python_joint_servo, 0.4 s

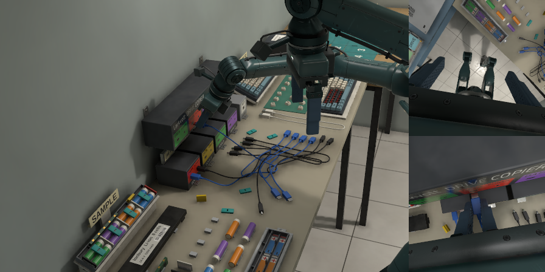R joints 85 50 -76 74 60 -80 52, 637 -400 174, 45 -23 -86, -47 -88 0, 15. L joints 148 10 -126 59 -32 106 -142, 454 102 466, 0 0 -100, 0 -100 0, 110. Torso joints 325. Base. Camera 650 893 915, -1 -85 -52, -100 6 -7
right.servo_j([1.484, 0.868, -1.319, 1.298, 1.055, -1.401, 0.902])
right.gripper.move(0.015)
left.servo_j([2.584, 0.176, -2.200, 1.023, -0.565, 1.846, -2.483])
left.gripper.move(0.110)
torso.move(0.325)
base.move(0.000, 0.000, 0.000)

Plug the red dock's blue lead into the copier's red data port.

right.servo_j([1.488, 0.826, -1.316, 1.202, 1.048, -1.371, 0.851])
right.gripper.move(0.000)
left.servo_j([2.579, 0.171, -2.200, 1.014, -0.566, 1.848, -2.485])
